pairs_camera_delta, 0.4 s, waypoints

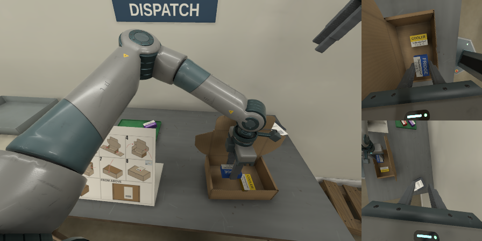R 441 -243 480, -21 50 84, 34 -77 55, 44. L 192 187 575, 1 78 63, -1 63 -78, 44. Base. Head 20 39. Camera 620, 0 -77 -63

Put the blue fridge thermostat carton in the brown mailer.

R: position x=+0 y=+0 z=+0 rotation rx=-0.1 ry=+0.0 rz=-0.1 | L: position x=-2 y=+44 z=+35 rotation rx=+0.5 ry=+0.0 rz=+0.1 grip=-4 | base forward=+0 left=+0 turn_left=+0.0
